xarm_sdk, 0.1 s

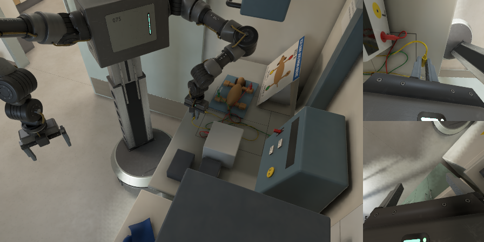R 419 -474 1129, 0 0 -100, 0 100 0, 110. L 394 169 922, -3 0 -100, -89 -46 2, 11. Base. Camera 1100 -346 1873, -56 35 -75, 52 86 1
right.set_servo_cartesian([419.3, -473.8, 1129.0, 180.0, 0.0, 180.0])
right.set_gripper_position(850)
left.set_servo_cartesian([394.2, 169.2, 922.0, 178.6, 0.5, -62.4])
left.set_gripper_position(89)
base.move(0.0, 0.0, 0.0)

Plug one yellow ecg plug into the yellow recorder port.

right.set_servo_cartesian([419.4, -473.8, 1128.9, 180.0, 0.0, 180.0])
left.set_servo_cartesian([402.1, 155.4, 925.5, 181.2, 0.4, -76.9])
left.set_gripper_position(2)
